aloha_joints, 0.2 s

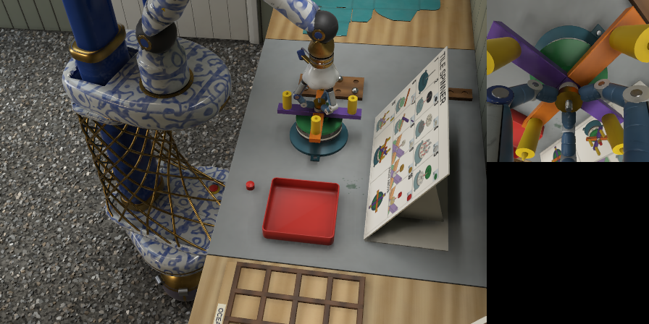R joints 5 28 11 98 -6 55 -19, 531 24 111, 0 0 -100, 89 45 0, 25, tips 0 -21 132, 20 11 132, -14 9 131. Torso joints 496. Base. Camera 983 -1105 1228, -36 58 -73, 88 46 -7
[0.092, 0.482, 0.191, 1.708, -0.113, 0.964, -0.325, 0.17, 0.000, -0.021, 0.132, 0.020, 0.011, 0.132, -0.014, 0.009, 0.131, 0.496, 0.000, 0.000, 0.000]

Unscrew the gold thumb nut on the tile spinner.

[0.164, 0.487, 0.295, 1.715, -0.173, 0.972, -0.750, 0.07, 0.000, -0.010, 0.125, 0.004, -0.005, 0.118, 0.001, 0.007, 0.122, 0.496, 0.000, 0.000, 0.000]
